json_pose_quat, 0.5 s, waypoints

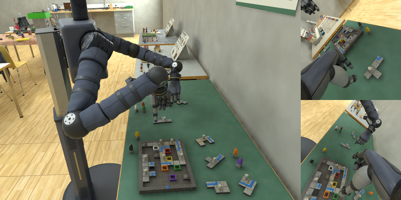R 249 -401 272, 0 0 -100, 50 86 0, 81, tips 15 -12 123, 17 106 124, 4 62 111, -13 67 116, -26 81 109. L 462 -124 122, 1 -3 -100, 62 78 -2, 8, tips 15 -30 124, 15 -64 126, 6 -43 74, -10 -40 66, -21 -39 60. Base. Camera -73 -1124 732, 33 82 -46, 92 -39 -3
{"right": {"position": [0.249, -0.401, 0.272], "rotation": [0.002, -0.260, -0.966, 0.000], "gripper": 0.081, "thumb": [0.015, -0.012, 0.123], "index": [0.017, 0.106, 0.124], "middle": [0.004, 0.062, 0.111], "ring": [-0.013, 0.067, 0.116], "little": [-0.026, 0.081, 0.109]}, "left": {"position": [0.462, -0.124, 0.122], "rotation": [0.009, 0.329, 0.944, -0.014], "gripper": 0.008, "thumb": [0.015, -0.030, 0.124], "index": [0.015, -0.064, 0.126], "middle": [0.006, -0.043, 0.074], "ring": [-0.010, -0.040, 0.066], "little": [-0.021, -0.039, 0.060]}, "base": [0.000, 0.000, 0.000]}

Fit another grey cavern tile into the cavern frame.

{"right": {"position": [0.249, -0.402, 0.272], "rotation": [-0.003, -0.261, -0.965, 0.001], "gripper": 0.072, "index": [0.016, 0.106, 0.124], "middle": [0.006, 0.043, 0.075], "ring": [-0.010, 0.041, 0.066], "little": [-0.020, 0.038, 0.063]}, "left": {"position": [0.463, -0.124, 0.122], "rotation": [0.003, 0.328, 0.945, -0.009], "index": [0.015, -0.063, 0.126]}}
